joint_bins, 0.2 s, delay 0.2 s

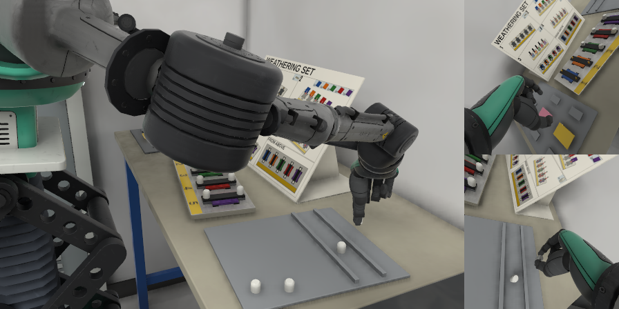R joints 63 61 -74 85 99 -44 -40, 539 -272 53, 1 0 -100, 62 78 1, 1, tips 15 36 124, 16 61 125, 6 44 70, -10 41 61, -21 39 55. L joints 89 109 -97 124 98 -42 -22, 371 385 155, 0 0 -100, -86 50 0, 35, tips 15 -12 124, 15 -81 126, 7 -43 74, -10 -40 66, -21 -39 60. Torso joints 262. Base. Camera 65 -768 413, 39 85 -35, 91 -41 0

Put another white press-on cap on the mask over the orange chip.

128 123 123 150 98 132 167 1 128 128 128 128 128 128 128 128 127 128 129 127 128 128 127 128 128 128 128 128 128 128 94 128 128 128 128 128 128 128 128 128 128 128 128 128 128 128 128 128 128 128
